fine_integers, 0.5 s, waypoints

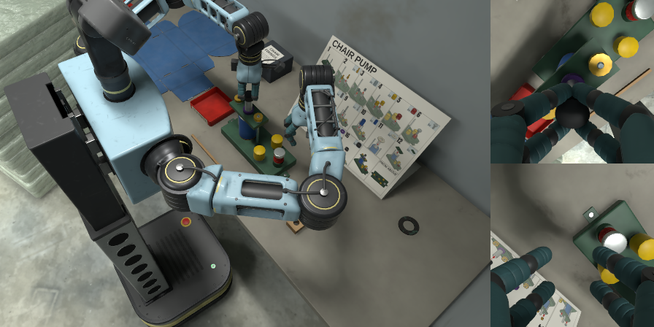R 453 -180 159, 0 0 -100, -82 58 0, 35, tips 19 -26 131, 19 26 131, -19 25 131, -19 -25 131. L 391 -1 210, 0 1 -100, -64 -77 -1, 0, tips 19 7 130, 19 -8 130, -19 -9 130, -19 10 130. Base. Camera -39 -632 999, 31 46 -83, 84 -55 0
45329,-18004,15924,14446,-27895,-69,3526,1887,-2560,13066,1857,2586,13084,-1857,2512,13089,-1857,-2500,13066,39055,-126,20951,-29468,10562,-19,0,1929,673,12991,1857,-762,13040,-1857,-859,13031,-1857,965,12992,0,0,0

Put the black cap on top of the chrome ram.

45328,-18032,15918,14443,-27887,-46,3480,1891,-2554,13069,1857,2492,13084,-1857,2522,13083,-1857,-2477,13073,39061,-79,19743,-29419,10548,-33,0,1831,-233,12579,1857,840,12219,-1857,640,12302,-1857,-530,12271,1,-1,0
